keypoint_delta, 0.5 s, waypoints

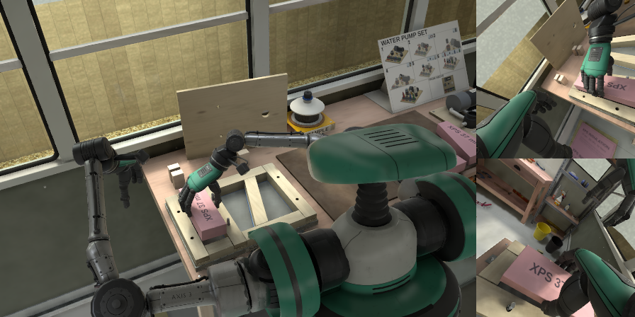R -148 858 901, -6 100 -7, -92 -8 -39, 68, tips 14 6 124, 21 89 125, 4 90 125, -13 90 122, -27 86 109. L -315 727 840, 0 100 -4, -11 -4 -99, 80, tips 15 1 125, 21 -94 125, 4 -94 126, -13 -95 121, -28 -95 107. Base. Camera 950, -3 60 80, 100 6 0

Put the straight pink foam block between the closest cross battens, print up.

R502510505489497494516501504t502522498i500489500m500493499r500497500 L500500500500500496501500505t500501500m500500500l500499500 B500500500
